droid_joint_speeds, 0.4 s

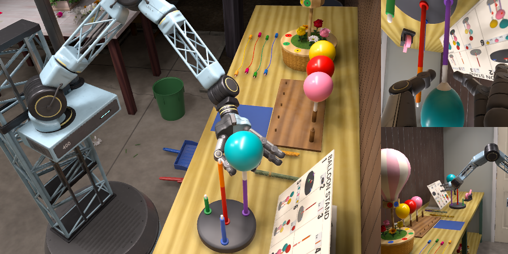R joints -63 51 -48 104 119 -36 -140, 817 126 1034, 64 -68 -37, 73 69 -1, 40, tips 0 -33 175, 30 118 163, 0 31 178, -30 117 164. Torso joints 485. Base. Camera 1225 -536 1890, -50 56 -66, 81 58 -12

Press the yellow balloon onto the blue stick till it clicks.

[-0.34, -0.02, -0.06, 0.15, -0.10, 0.07, 0.13, 0.66, 0.000, -0.003, 0.001, 0.000, 0.007, -0.008, 0.000, 0.004, 0.001, 0.000, 0.014, -0.013, -0.001, 0.000, 0.000, 0.000]
